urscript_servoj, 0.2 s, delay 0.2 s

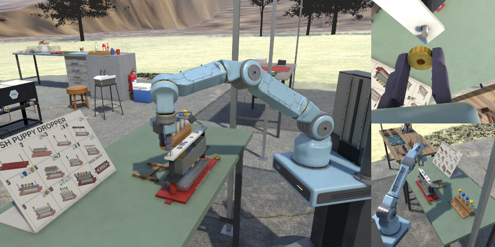R joints -3 51 23 51 -47 97 -34, 704 140 208, 0 0 -100, -42 91 0, 28. Torso joints 514. Camera 799 1012 596, -17 -93 -33, -98 19 -2
servoj([-0.0551, 0.8875, 0.4006, 0.8870, -0.8259, 1.6981, -0.5847])
rq_move(155)
set_torso([0.514])

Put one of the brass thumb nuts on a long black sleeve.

servoj([-0.0272, 0.8359, 0.4425, 1.0188, -0.8310, 1.6299, -0.5086])
rq_move(190)
